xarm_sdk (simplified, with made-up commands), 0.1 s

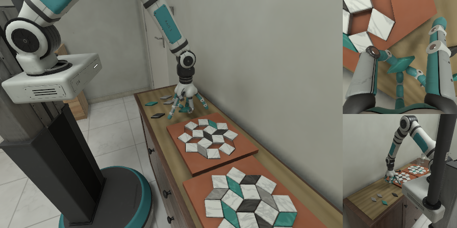R 562 80 868, -1 0 -100, -31 95 1, 29, tips 0 -23 133, 100 -33 140, 13 18 133, -13 18 133, -98 -32 141. Base. Camera 486 -600 1315, 0 82 -57, 100 -4 -6
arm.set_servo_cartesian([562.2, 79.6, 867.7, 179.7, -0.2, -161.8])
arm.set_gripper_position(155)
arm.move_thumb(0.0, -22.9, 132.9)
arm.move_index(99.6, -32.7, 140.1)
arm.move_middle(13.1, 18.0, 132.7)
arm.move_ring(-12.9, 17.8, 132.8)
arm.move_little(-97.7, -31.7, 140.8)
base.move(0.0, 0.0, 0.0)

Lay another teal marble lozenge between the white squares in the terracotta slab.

arm.set_servo_cartesian([585.7, 23.4, 868.3, 179.9, -0.2, -161.8])
arm.set_gripper_position(77)
arm.move_thumb(0.0, -19.8, 131.1)
arm.move_index(104.0, -34.2, 136.2)
arm.move_middle(11.4, 15.8, 130.9)
arm.move_ring(-11.1, 15.2, 130.9)
arm.move_little(-97.3, -31.5, 141.0)
base.move(0.0, -0.1, 0.0)
